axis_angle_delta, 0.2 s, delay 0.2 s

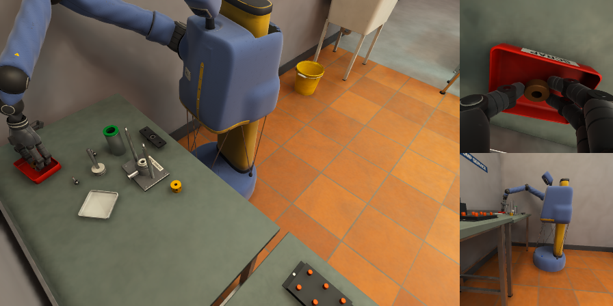R 886 -50 829, 17 10 -98, -50 87 0, 33, tips 0 -29 176, 15 26 177, -15 26 178. Base. Camera 705 942 1697, -42 -50 -76, -79 61 4

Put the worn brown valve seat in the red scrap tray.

position: -0.1 0.0 0.9; rotation: -0.58 -0.82 -0.02 0.2; gripper: 4.2; thumb: 0.0 -0.3 0.0; index: 0.0 0.4 0.0; middle: 0.0 0.6 0.0
